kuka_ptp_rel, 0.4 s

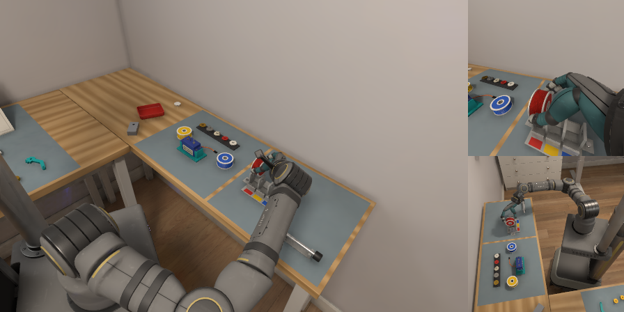R joints 62 96 100 100 118 -52 -158, 518 118 95, -28 67 -69, 92 39 0, 50, tips 13 8 105, 17 70 105, 3 71 105. Torso joints 459. Base. Camera 163 -351 629, 37 66 -66, 89 -44 6

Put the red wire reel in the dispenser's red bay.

PTP_REL {A1 0.96, A2 1.41, A3 -1.04, A4 1.43, A5 -0.48, A6 1.11, A7 -0.21}
GRIP(34.8)
